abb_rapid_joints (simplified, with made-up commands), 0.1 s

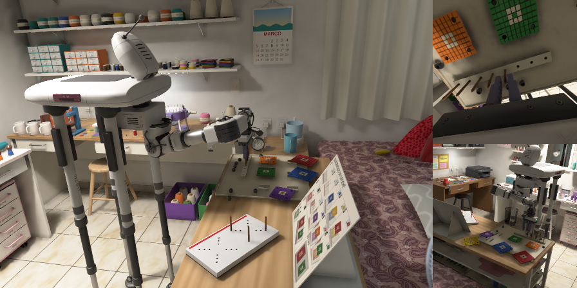R joints 16 106 -89 114 104 -84 98, 570 301 82, 1 0 -100, 0 -100 0, 14. Torso joints 555. Base. Camera 923 -1232 723, -30 89 -34, 95 30 -5
MoveAbsJ [15.7,105.8,-89.5,114.2,104.1,-84.1,97.6], v10, fine, tool0;
g_MoveTo 13.7;
Set_torso [555.4];
Set_base [0.0,0.0,0.0];

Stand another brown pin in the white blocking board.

MoveAbsJ [15.6,105.8,-91.1,114.6,103.5,-82.5,98.1], v100, fine, tool0;
Set_base [0.0,-0.1,0.0];
